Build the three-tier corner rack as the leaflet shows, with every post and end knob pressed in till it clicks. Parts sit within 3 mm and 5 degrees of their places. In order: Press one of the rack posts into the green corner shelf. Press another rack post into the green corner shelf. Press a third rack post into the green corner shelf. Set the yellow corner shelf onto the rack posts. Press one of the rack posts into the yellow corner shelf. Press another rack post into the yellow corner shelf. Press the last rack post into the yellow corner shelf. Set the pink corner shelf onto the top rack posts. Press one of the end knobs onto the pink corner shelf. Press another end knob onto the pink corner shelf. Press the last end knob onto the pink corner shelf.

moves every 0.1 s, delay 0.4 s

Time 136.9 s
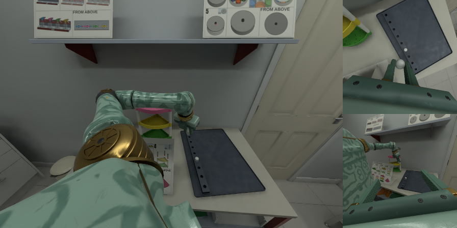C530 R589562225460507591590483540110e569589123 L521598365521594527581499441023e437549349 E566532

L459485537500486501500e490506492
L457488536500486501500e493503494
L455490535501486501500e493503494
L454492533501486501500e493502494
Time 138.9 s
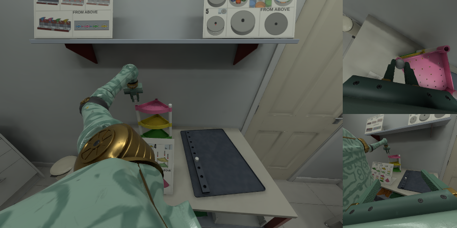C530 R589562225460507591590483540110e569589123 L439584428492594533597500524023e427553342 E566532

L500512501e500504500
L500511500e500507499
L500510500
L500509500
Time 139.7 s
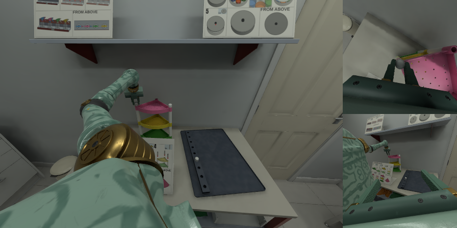C530 R589562225460507591590483540110e569589123 L439591429492594533597500525023e427555341 E566532

L500502501
L500499501
L500497500
L500495500
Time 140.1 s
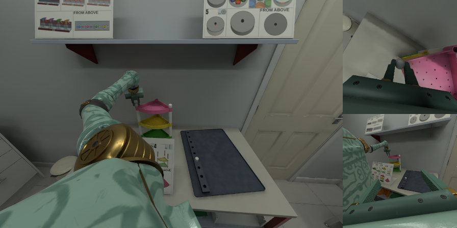C530 R589562225460507592590483540110e569589123 L439592429492594534597500525023e427555342 E566532

hold
hold
hold
L500498499
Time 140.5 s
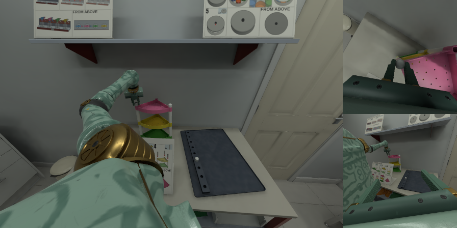C530 R589562225460507591590483540110e569589123 L439591429492594533597500525023e427555341 E566532

hold
L500501500
L500504500500500500524
hold
hold
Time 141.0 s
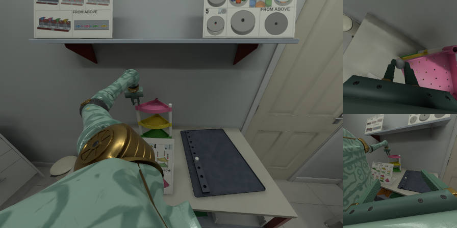C530 R589562225460507591590483540110e569588123 L439590429491594533597500525023e427555341 E566532

hold
L500499500
L500492500
L501483499
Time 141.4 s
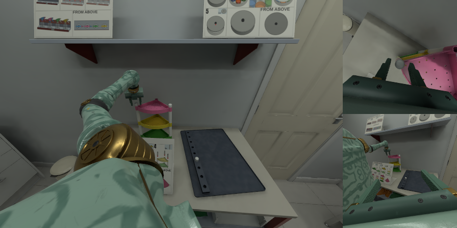C530 R589562225460507591590483540110e569589123 L439591429491594533597500525047e427555341 E566532

L506473496500501500500
L514469492501502500500
L528482485502503500500e496500497
L540499478502504500500e493507493
L545508475502504499500
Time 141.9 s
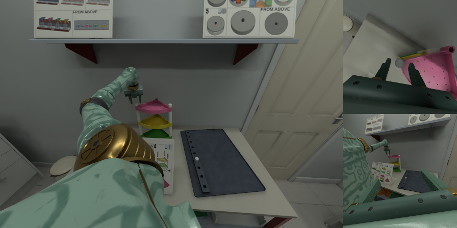C530 R589562225460507591590483540110e569589123 L440585428492594533597500524047e427553342 E566532

L546511474502504499500
L547512474502505500500
L546512474502505500500e500500500
L546514474502505499500e504502503
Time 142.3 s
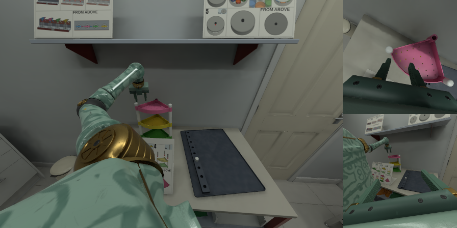C530 R589562225460507591590483540110e569588123 L453581421493593537598500519047e425554340 E566532

L546516474502505499500e506500505
L546517474502505499500e507495507
L545519474502505500500e511495510
L545521475502505500500
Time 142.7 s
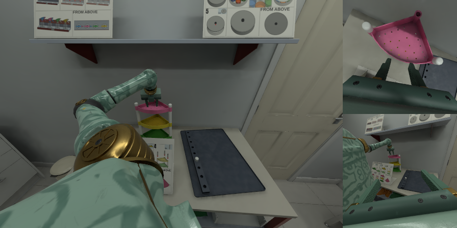C530 R589562225460507591590483540110e569589123 L475587408495591541599500512047e424554339 E566532

L545522475502505499500
L543524475502505499500
L542525476502505499500
L542526476502505500500
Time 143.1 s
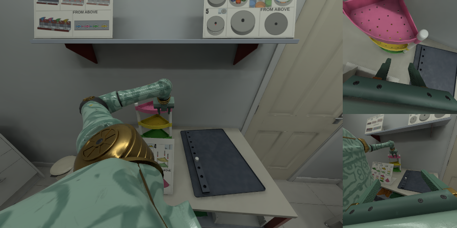C530 R589562225460507591590483540110e569589123 L492594399498590544600500506047e427553342 E566532

L541527477502505500500
L540528477502505499500
L539528477502505499500
L537529478502504500500
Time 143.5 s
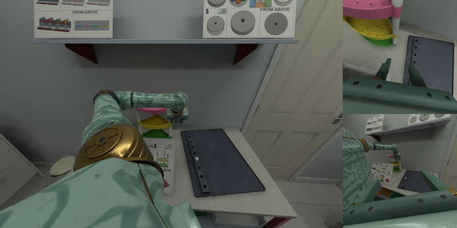C530 R589562225460507591590483540110e569589123 L510604389501588548600499499047e437549349 E566532

L535532480502504500500
L530536483502504499500e547503506
L525539486501503499500e541508503
L518541490501503500500e534516500
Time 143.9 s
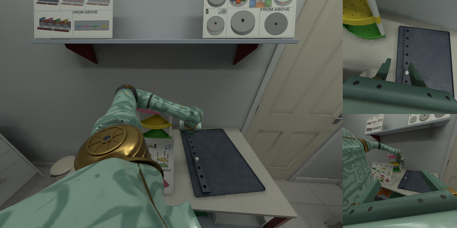C530 R589562225460507591590483540110e569589123 L529618377504586551600500492047e459546358 E566532

L512543493
L508543496
L504540498500501499500
L500532499
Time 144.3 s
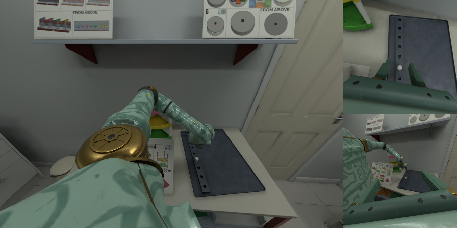C530 R589562225460507591590483540110e569589123 L540635371506585552599500488047e478550360 E566532

L499521500e503515497
L499510501e499510498
hold
hold
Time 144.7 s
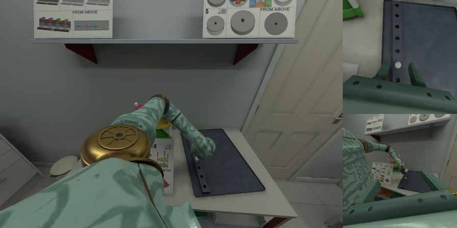C530 R589562225460507591590483540110e569589123 L543651370506585552599500487047e486557358 E566532

hold
hold
hold
hold
